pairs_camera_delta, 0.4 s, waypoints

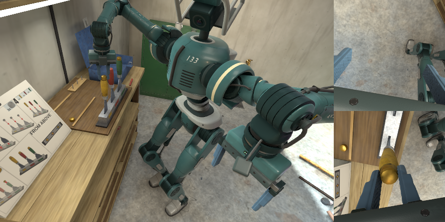R -294 -162 871, -14 78 62, 94 -10 34, 26. L 154 157 419, -14 78 61, -55 -57 61, 110. Base. Camera 1481, 13 -78 -61

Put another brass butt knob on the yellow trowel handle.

R: position x=+0 y=+1 z=+1 rotation rx=+1.1 ry=-6.4 rz=-5.0 grip=+10 | L: position x=+0 y=+0 z=+0 | base forward=+0 left=+0 turn_left=+0.0
